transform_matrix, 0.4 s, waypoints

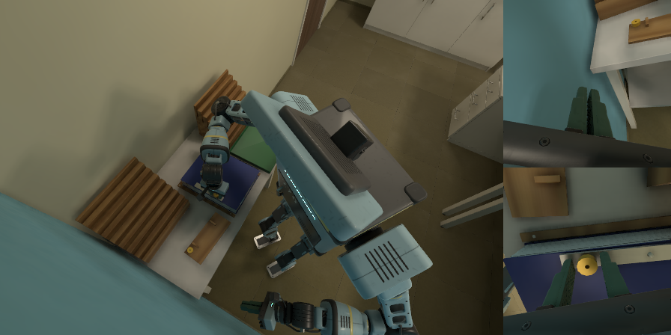R 297 -260 82, 0 0 -100, 66 -75 0, 34. L 371 194 118, 75 -51 -43, -66 -48 -57, 4. Base. Camera 400 170 1126, -26 -41 -87, -90 44 6
right matrix: 0.747 0.665 0.001 0.297 0.665 -0.747 -0.001 -0.260 0.000 0.001 -1.000 0.082; gripper: 0.034
left matrix: -0.081 -0.662 0.745 0.371 -0.716 -0.482 -0.506 0.194 0.694 -0.575 -0.435 0.118; gripper: 0.004
base: 0.000 0.000 0.000

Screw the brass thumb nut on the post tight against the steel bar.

right matrix: -0.044 0.999 0.002 0.297 0.999 0.044 0.001 -0.259 0.001 0.002 -1.000 0.082
left matrix: -0.081 -0.662 0.745 0.371 -0.716 -0.482 -0.506 0.194 0.693 -0.575 -0.435 0.118; gripper: 0.007
